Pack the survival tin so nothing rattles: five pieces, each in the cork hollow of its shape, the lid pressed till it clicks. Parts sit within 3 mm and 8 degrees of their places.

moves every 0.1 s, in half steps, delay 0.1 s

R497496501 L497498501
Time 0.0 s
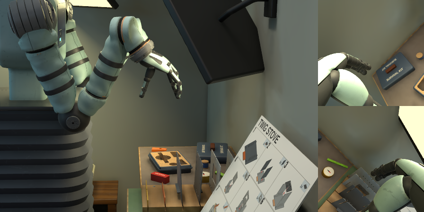C512 R501570611500600500600500506080t513490603i518589604m503590605e440587615 L503576692500600500400500494081t513510603i518411604m503411605e438587717

Rm500499500
Ri498500500m500484499
Ri496500500m500463488
Ri496500500m501453468
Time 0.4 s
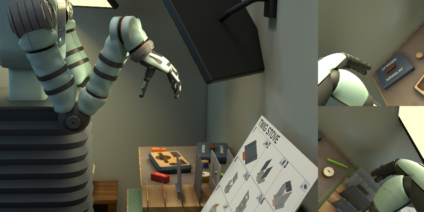C512 R501570611500600500600500506080t513490603i517589604m503579605e441587616 L502576692500600500400500494081t513510603i518411604m503411605e437587717

R498498499i497500500m502466463
hold
hold
Rm500499494
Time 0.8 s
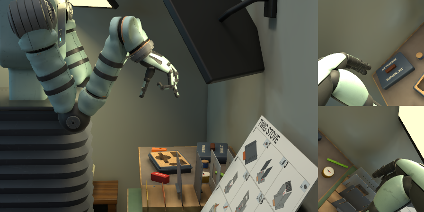C512 R501570611500600500600500506061t513490603i513589604m505537567e441587615 L502576692500600500400500494081t513510603i518411604m503411605e437587717

hold
R505502503500496500500t500506501i500495501m500500497 L500498507
R512512508498490499500t500511501i500489501e499510424 L504500519
R529526515499484497500t500512501i500488501e500508366 L507504543500498500500e504498554
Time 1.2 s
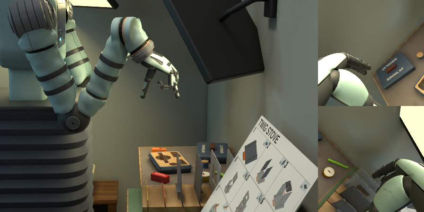C512 R503571612500600500600500508055t513493604i513585605m505537563e441587614 L503576694500600500400500494081t513510603i518411604m503411605e437587717

R546546522501484498500t500512500i500487500e505496355 L509508567e506492604
R559560526502484501500t500512500i500487500e507488398 L510512587500498500500e495486623
R568566532503484499500t500512500i500488500e513486446 L507514602e477486608
R572568537501484498500t500512500 L499514607498498499500e460488589
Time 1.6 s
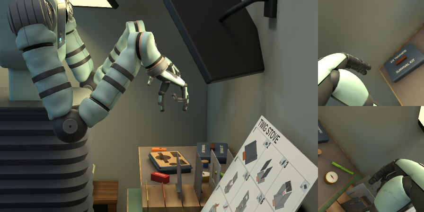C512 R514582617499600499598501520031t513508605i513568605m505537562e442587589 L505579709500600500400500493081t513510603i518411604m503411605e438585736

R570570536501484498500i500495500 L492514606
R569568533502484497500t500501500i500496500 L489514604500498500500
R571568532502484497500t500499500i500499500 L484514603
R572570533501484498500t500506499i500492499m500500499 L480514600503496499500
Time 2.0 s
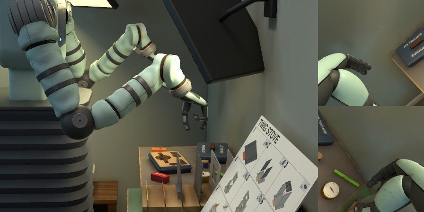C512 R530598625499600499595501531020t513516605i513561605m505537562e448584585 L504582733500600499400500492081t513510603i518411604m503411605e427582754

R572570533501484498500t500502500i500499500m500500501 L477514601
R569568533502484497500t500506499i500494499m500500499 L474514601500498500500e441488532
R566568531502484497500t500499500i500502500m500500501 L472514600500498500500e445488523
R557564527499484497500 L471514599e449486521
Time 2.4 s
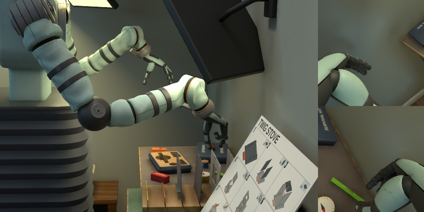C512 R545614632499600500590501543014t513520604i513557605m505536562e458579589 L499586756500600499401500490081t513510603i518411604m503411605e414579764

R544554521499484497500 L471514599e455486520
R527540514501488498500 L469514598500498500500e461488517
R511526505501494498500 L469514598500496500500e469488513
R501514498 L472514597e478486514
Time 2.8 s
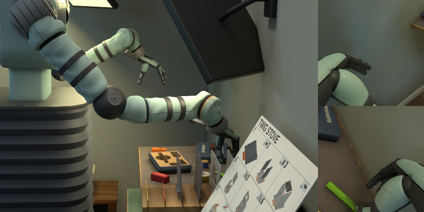C512 R554626636499600500586501551017t513519604i513559605m505536563e468572595 L492590778500600499401500489081t513510603i518411604m503411605e404576768

L475512597503498499500e487486515
L478510585503498499500e495488514
R498498499 L484508569e500490510
L490506549502498501500
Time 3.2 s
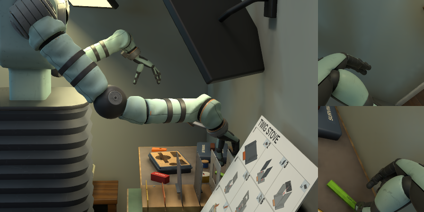C512 R554627636500600500586500552017t513519604i513559605m505536563e468572596 L487593798500600499401500488081t513510603i518411604m503411605e400573771

L494502530502496501500
L495500514
hold
hold
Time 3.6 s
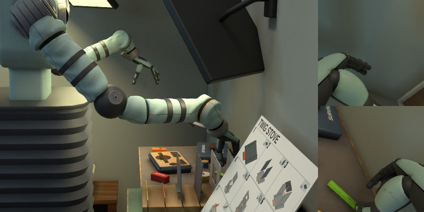C512 R554627636500600500586500552017t513519604i513559605m505536563e468572596 L486595805500600499401500486081t513510603i518411604m503411605e401571773

hold
hold
L498496499
R498496499 L498494499
R497494498 L497492498
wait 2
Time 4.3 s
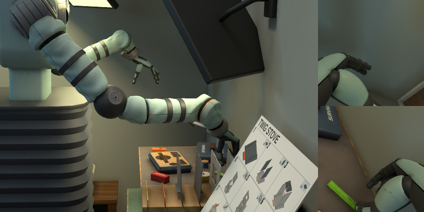C512 R554627636500600500586500552017t513519604i513559605m505536563e468572596 L486594805500600500401500486081t513510603i518411604m503411605e400571773

L498496496
hold
Rt500502500i500499500
R498504499t500504500i500498500m500500499 L498496499
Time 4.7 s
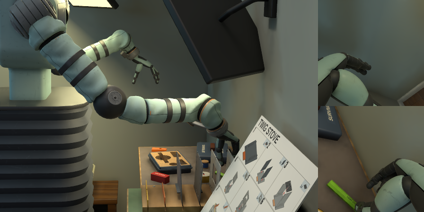C512 R554627636500600500586500552017t513519604i513559605m505536563e468572595 L486594805500600500401500486081t513510603i518411604m503411605e400571773

R499514497501498498500t501513497i501489497m500500498
R498526496t500500501i499500500m500500499
R498536496t501508498i501493498m500500499
R499534497t499495501i499504501m500500501
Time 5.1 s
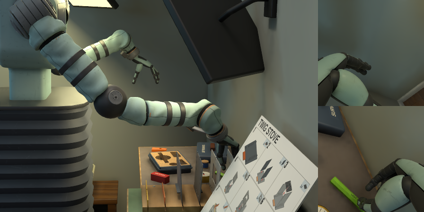C512 R554632636501600500585500553008t513525604i513555604m505536561e468572596 L486594805500600500401500486081t513510603i518411604m503411605e400571773

R498526499i499503501
R498518499
R497510498
R497502498
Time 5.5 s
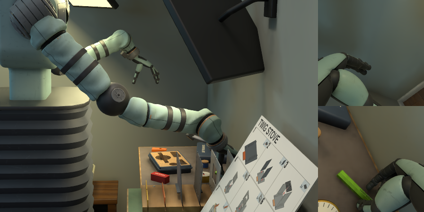C512 R554638636501600500585499553012t513522604i513557605m505536562e469571599 L486594805500600500401500486081t513510603i518411604m503411605e400571773

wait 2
Rt500503500i500498500
Rt500505500i500496500
R498498499t500505500
Rt500504500i500496500
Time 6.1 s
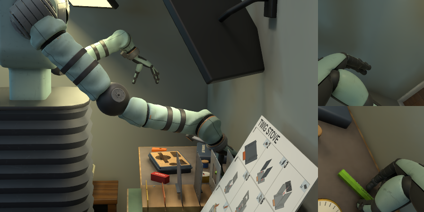C512 R554638636501600500585499553010t512524604i513556605m505536562e469571599 L486594805500600500401500486081t513510603i518411604m503411605e400571773

Rt500504500i500496500
Rt500504500i500496500
Rt500504500i500496500
Rt501500500i500498500
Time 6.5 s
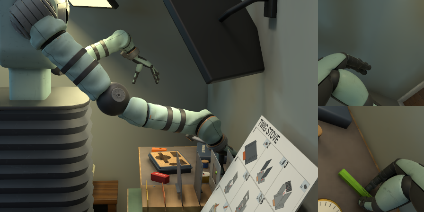C512 R554638636501600500585499553003t513528604i513551605m505536562e470571599 L486594805500600500401500486081t513510603i518411604m503411605e400571773

Rt501505498i501495498m500500499
Rt501510496i502490496m500500497
R498494499t501514495i502488495
R498482499t501513496m500500497
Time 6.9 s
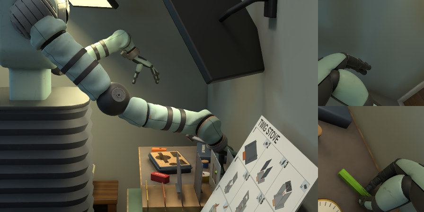C512 R554638636501600500585499553001t513529604i514549605m505537560e470571599 L486594805500600500401500486081t513510603i518411604m503411605e400571773

R496466499501500503500m500500497
R480450511501504503500
R460438523500510500500m500500497
R438446537500514500500e453536480
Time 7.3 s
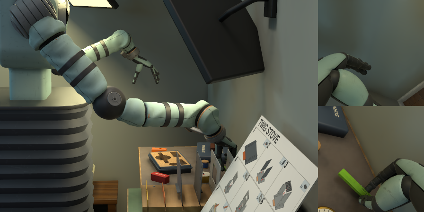C512 R551630638500600500586500551001t513530604i513549605m505537557e467573597 L486594805500600500401500486081t513510603i518411604m503411605e400571773

R420464549500514500500e449534489
R413480556502512501500m500500498e450532495
R410488560502512501500e458526498
R409496558502514501500e461524504
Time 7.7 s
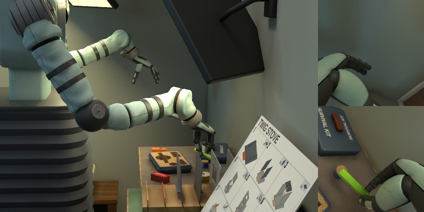C512 R534623649500600500591500542001t513530604i513549605m505537555e456581594 L486594805500600500401500486081t513510603i518411604m503411605e400571773

R411498558500514500500m500501498e468516504
R411500558500512500500e482508502
R414504555501512503500e489506502
R428508545501512503500e495504507
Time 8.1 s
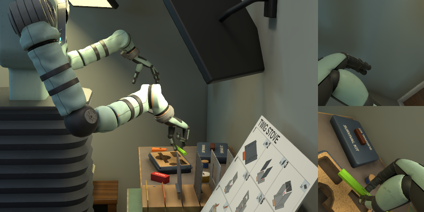C512 R514623662500600500595500532001t513530604i513549605m505538553e449585594 L486594805500600500401500486081t513510603i518411604m503411605e400571773

R446512533502512501500e491506513
R468514519502508501500e488506514
R485514507499504502500e492504512
R494508501500502500500e495502507
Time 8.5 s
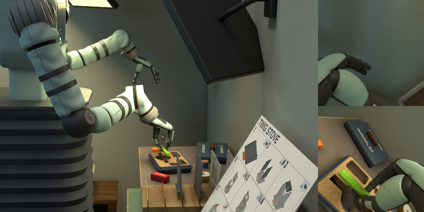C512 R505627668500600500597500525001t513530604i513549605m505538553e446586596 L486594805500600500401500486081t513510603i518411604m503411605e400571773

Re499500502
hold
hold
R498500499500502500500
R498504499
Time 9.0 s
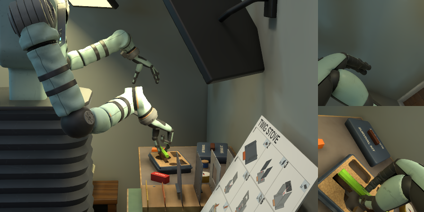C512 R504627668500600500597500524001t513530604i513549605m505538553e446586597 L486594805500600500401500486081t513510603i518411604m503411605e400571773

R498508499500502500500
R499508497
R499506497
R498506499
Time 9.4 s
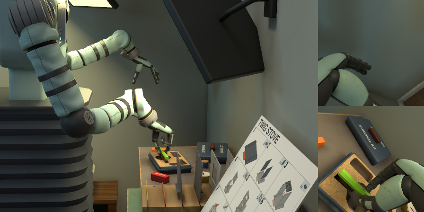C512 R504629668500600500597500523001t513530604i513549605m505538553e445586597 L486594805500600500401500486081t513510603i518411604m503411605e400571773

R498508499
R498506499
R498506499
R498506499
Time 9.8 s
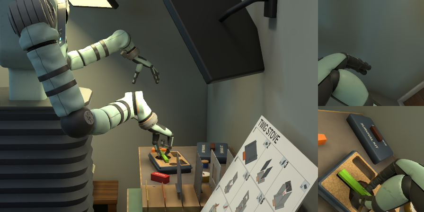C512 R504631669500600500597500523001t513530604i513549605m505538553e445586597 L486594805500600500401500486081t513510603i518411604m503411605e400571773

R499506497
R499508497
R498508499
R498506499
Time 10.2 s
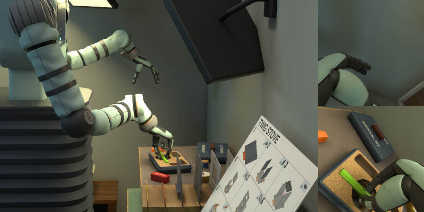C512 R504634668500600500597500523001t513530604i513549605m505538553e446586597 L486594805500600500401500486081t513510603i518411604m503411605e400571773

R497504498
hold
R499498497
hold
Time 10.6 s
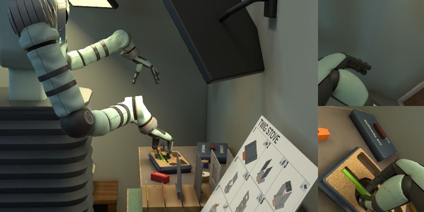C512 R504635669500600500597500523001t513530604i513549605m505538553e445586597 L486594805500600500401500486081t513510603i518411604m503411605e400571773

hold
Rt501506498i501494498
Rt501500500i500499500
Rt500499500i500501500
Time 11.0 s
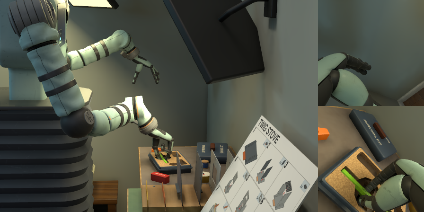C512 R504635668500600500597500523001t513530604i513550605m505538553e445586597 L486594805500600500401500486081t513510603i518411604m503411605e400571773

Rt500499500i500501500
Rt500498500i500502500
hold
hold
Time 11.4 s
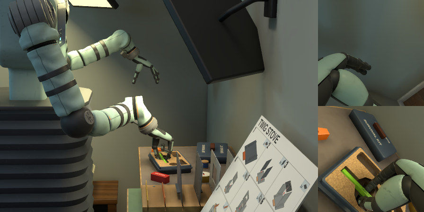C512 R504635668500600500597500523005t513527604i513552605m505538553e445586597 L486594805500600500401500486081t513510603i518411604m503411605e400571773

Rt500499500i500500499m500500501
Ri500499500
Rt500498500
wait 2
R498484499
R498468499
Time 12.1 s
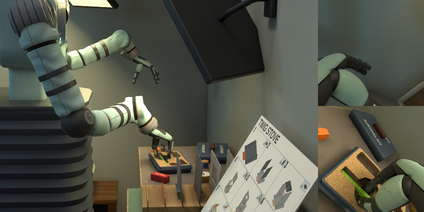C512 R505635668500600500597500523006t513527604i513552605m505538553e446586597 L486594805500600500401500486081t513510603i518411604m503411605e400571773

R498454499i500501500m500500502e503498499
R498446499m500499503e504498501
R499454497i500501500m500497504
R499470497i500501500m500498504
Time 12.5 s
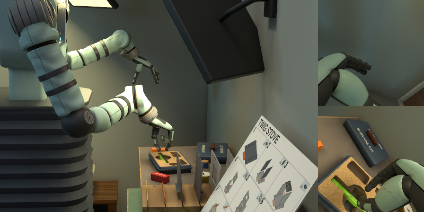C512 R505625668500600500597500523007t513525604i513553605m506537556e446586597 L486594805500600500401500486081t513510603i518411604m503411605e400571773

R498486499m500499503
R498494499m500500502
Rm500500502
hold
Rm500501503
Rt500496501i499505501m500501505
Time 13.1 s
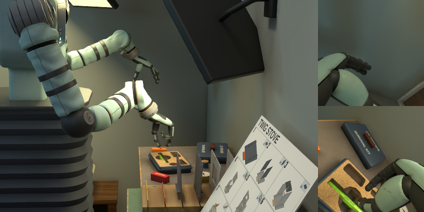C512 R505623668500600500597500523006t513525604i513554605m506535560e446586598 L486594805500600500401500486081t513510603i518411604m503411605e400571773

Rt499485502i500517502m499503518
Rt500473501i502527501m497520536
Rt500471499i502527498m496547538
Rt501478497i505518497m499545524
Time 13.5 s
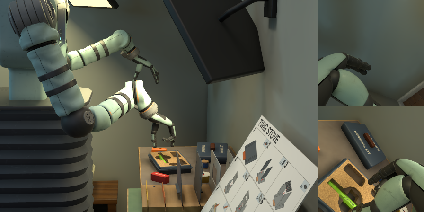C512 R505623669500600500597500523042t512506606i514576607m504545591e446586598 L486594805500600500401500486081t513510603i518411604m503411605e400571773

Rt500488497m501532507
Rm501516500
hold
Ri500501500
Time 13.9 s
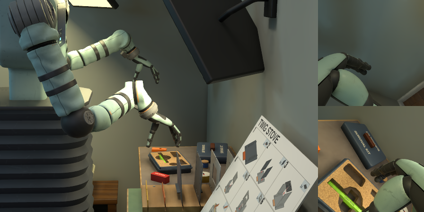C512 R505623669500600500597500523080t513490603i518588605m503588606e446586598 L486594805500600500401500486081t513510603i518411604m503411605e400571773

R499496497t500507502i500497501m500498500
R505492489t500510502i500495501m500492500
R517488475499500497500t500508501i500495501m500490500
R537488453t500505500i500498500m500496500
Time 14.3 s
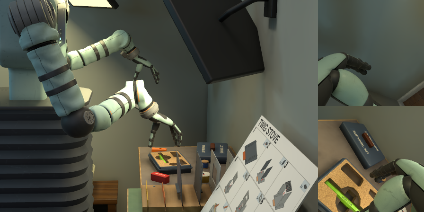C512 R506622667500600500597500523074t513497605i518583606m503584606e446586597 L486594805500600500401500486081t513510603i518411604m503411605e400571773

R555490434i500501499m500497500
R566492422e535474446
R571496415
R570498417500498500500
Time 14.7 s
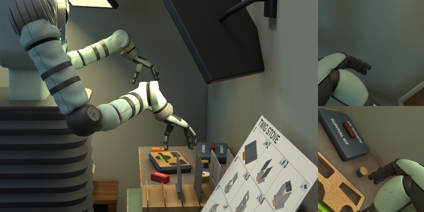C512 R519621652501600500597499523067t513500605i518579607m503580606e451582588 L486594805500600500401500486081t513510603i518411604m503411605e400571773

R567500420t500502500i500507498
R558506430t500507500i500504499m500498499
R543512445t500499500i500503499m500500499
R524516468i500501499
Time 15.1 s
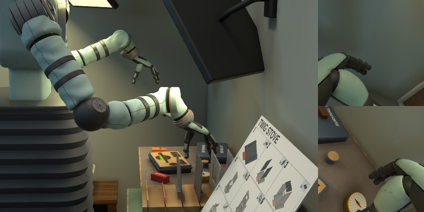C512 R533622637500600500597500524064t513503605i518581607m503578605e457576578 L486594805500600500401500486081t513510603i518411604m503411605e400571773

R506518487i500502499
R499510497t500499500
hold
hold
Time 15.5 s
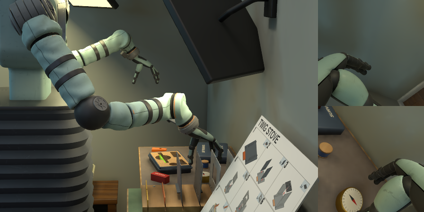C512 R535625634501600500597500524067t513500605i517579607m503579605e458575577 L486594805500600500401500486081t513510603i518411604m503411605e400571773

Rt500504501i500505499m500498501
R498498499t500501500i500506499m500497501
R498504499t500502499i500500498
R498514499502500501500t500497500i500496500m500500499
R498526499t500504500i501500500m500498500
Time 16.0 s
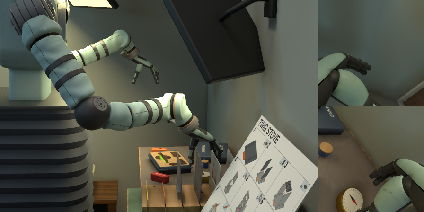C512 R535626634501600500597499524065t513502605i517582606m503577606e458575578 L486594805500600500401500486081t513510603i518411604m503411605e400571773

R499532497t500501500i500502499m500499500
R499532497i500499499
R498526499
R498518499i500496500
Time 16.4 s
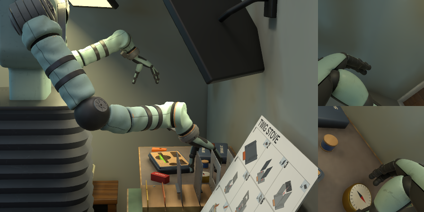C512 R535633634500600500597500524062t513503605i518580606m503576605e458576580 L486594805500600500401500486081t513510603i518411604m503411605e400571773

R498510499t500503500i500498500m500499500
Rt500509500i500496501m500497500
Rt500499500i500499500m500501500
Rt500497500m500501500
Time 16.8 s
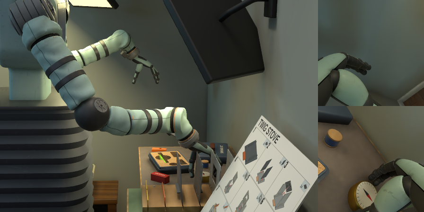C512 R535636634500600500597500524057t513506605i518577606m503575605e458577581 L486594805500600500401500486081t513510603i518411604m503411605e400571773

hold
Rt500502500i500499500m500497500
R499498497i500496500m500495500
Rt500503500m500495500
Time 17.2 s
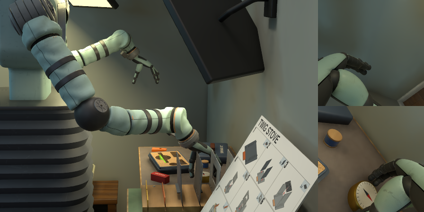C512 R535636634500600500597500524058t513505605i518576606m503574605e458577581 L486594805500600500401500486081t513510603i518411604m503411605e400571773

Rt500503500i500496500m500495500
Rt500503500i500496500m500495500
Rt500503500i500496500m500495500
Rt500503500i500495500m500495500
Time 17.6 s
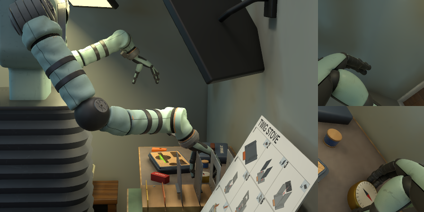C512 R535636634500600500597500524048t513508605i517570606m503568605e458577581 L486594805500600500401500486081t513510603i518411604m503411605e400571773

Rt500503500i500495500m500495500
Rt500499500i500495500m500500499
Ri500495500m500501500
Rt500502500i500499500m500498500
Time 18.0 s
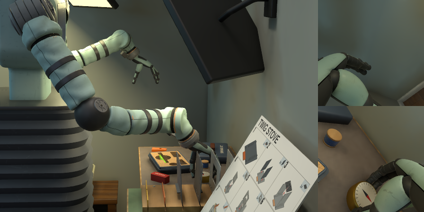C512 R535636634500600500597500524045t513508605i517565606m503565605e458577581 L486594805500600500401500486081t513510603i518411604m503411605e400571773

Rt500509499i500497499m500496499
Rt501514499i500494499m500495499
Rt501515499i500492499m500495499
R498494496t501515498i500490498m500494499
R498482496m500493499
R497468501
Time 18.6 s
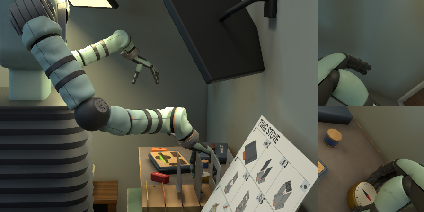C512 R535636634500600500597500524041t513510605i518564605m503564605e458577581 L486594805500600500401500486081t513510603i518411604m503411605e400571773

R485448514e502496489
R470436530500498500500
R452446552
R438464569
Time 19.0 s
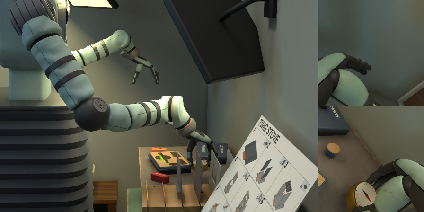C512 R532626637500600500597500524041t513509605i518563605m503563605e457576579 L486594805500600500401500486081t513510603i518411604m503411605e400571773

R431480576
R428492577
R431498576
R434502571e476520549
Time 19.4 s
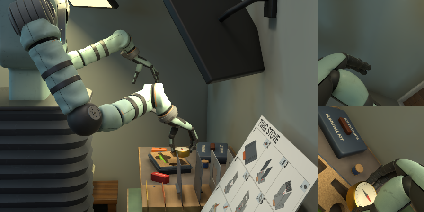C512 R518621653500600500597500524041t513509605i518563605m503563605e451582587 L486594805500600500401500486081t513510603i518411604m503411605e400571773

R445506559e482514541
R457508545e483510535
R473512525
R488512511
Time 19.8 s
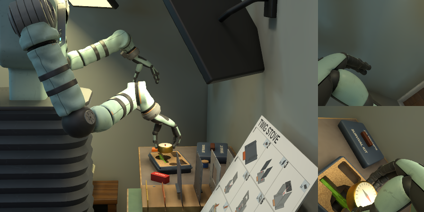C512 R506623667500600500597500524041t513509605i518563605m503563605e446586596 L486594805500600500401500486081t513510603i518411604m503411605e400571773

R496508502
hold
hold
hold
